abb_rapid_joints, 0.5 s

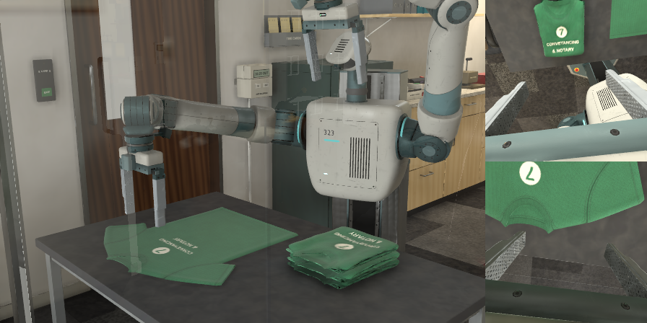R joints 104 39 -94 75 99 -98 -126, 707 -316 159, 0 0 -100, 31 95 1, 128. L joints 154 12 -122 73 158 -112 32, 455 87 488, -22 8 -97, -31 -95 -1, 125. Torso joints 546. Base. Camera 1732 561 610, -84 -49 -23, -50 87 -2
T_ROB_R: MoveAbsJ [104.5,39.1,-93.7,74.5,99.3,-97.8,-126.1], vmax, fine, tool0;
T_ROB_R: g_MoveTo 128.0;
T_ROB_L: MoveAbsJ [153.7,11.8,-122.4,73.1,157.8,-111.6,31.8], vmax, fine, tool0;
T_ROB_L: g_MoveTo 125.0;
Set_torso [545.8];
Set_base [0.0,0.0,0.0];

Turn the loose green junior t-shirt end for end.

T_ROB_R: MoveAbsJ [104.4,39.1,-93.7,74.6,99.3,-97.7,-126.1], vmax, fine, tool0;
T_ROB_L: MoveAbsJ [148.9,14.3,-110.9,88.6,153.6,-99.4,46.9], vmax, fine, tool0;
T_ROB_L: g_MoveTo 121.0;
